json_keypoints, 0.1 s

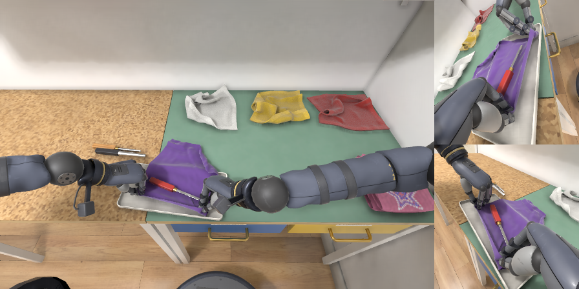R 342 61 843, -27 38 -88, 83 56 0, 0, tips 14 40 125, 21 50 125, 4 48 126, -13 47 122, -28 49 109. L 381 261 819, 2 1 -100, -55 83 0, 0, tips 14 -39 125, 19 -52 126, 4 -46 125, -13 -48 121, -28 -49 109. Base. Head 5 52. Camera 125 7 1400, 61 5 -79, 9 -100 0
{"right": {"points": [373.7, 15.3, 948.9, 333.6, 55.6, 842.7, 350.1, 66.9, 842.7], "thumb": [13.6, 40.2, 125.0], "index": [20.8, 49.8, 125.4], "middle": [4.2, 48.2, 126.0], "ring": [-12.6, 47.2, 121.6], "little": [-28.0, 48.9, 108.8]}, "left": {"points": [379.1, 260.1, 939.3, 375.5, 269.8, 819.3, 386.5, 253.1, 819.3], "thumb": [13.9, -38.7, 124.9], "index": [18.8, -52.0, 126.0], "middle": [3.8, -45.9, 125.0], "ring": [-12.9, -47.6, 121.2], "little": [-27.6, -48.7, 108.7]}, "base": [0.0, 0.0, 0.000], "head": [0.086, 0.906]}

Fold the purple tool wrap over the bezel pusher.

{"right": {"points": [373.4, 14.7, 949.3, 333.2, 55.0, 843.2, 349.7, 66.3, 843.1], "thumb": [17.3, 63.2, 115.6], "index": [19.3, 38.5, 120.9], "middle": [4.8, 40.7, 122.0], "ring": [-12.6, 48.0, 121.6], "little": [-28.0, 48.8, 108.7]}, "left": {"points": [376.2, 260.5, 943.6, 372.5, 270.1, 823.6, 383.6, 253.4, 823.6], "thumb": [17.3, -60.6, 116.4], "index": [19.4, -36.7, 120.1], "middle": [4.6, -40.8, 122.1], "ring": [-12.9, -47.4, 121.1], "little": [-27.6, -49.2, 109.2]}}
